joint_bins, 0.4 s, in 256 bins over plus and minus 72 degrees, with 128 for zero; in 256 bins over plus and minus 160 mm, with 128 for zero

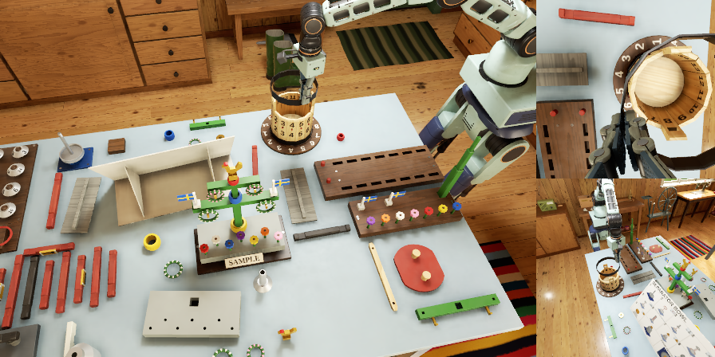R joints -2 55 -14 58 12 69 -24, 676 -58 227, 0 0 -100, 22 -98 0, 2. Torso joints 435. Base. Camera 974 860 1108, -11 -57 -81, -98 19 0

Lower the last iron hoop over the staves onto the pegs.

128 128 128 128 128 128 128 0 128 128 120 128
